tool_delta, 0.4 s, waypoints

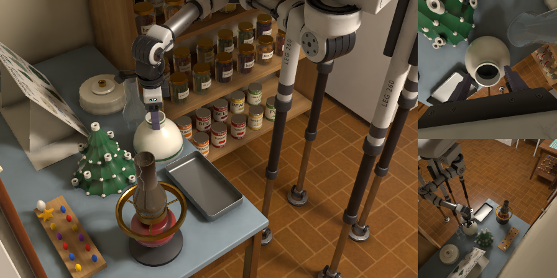R -156 901 1013, 0 100 0, -14 0 99, 73. Camera 1774, 0 70 71, 100 0 0

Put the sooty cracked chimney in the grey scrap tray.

R507423377500500500512
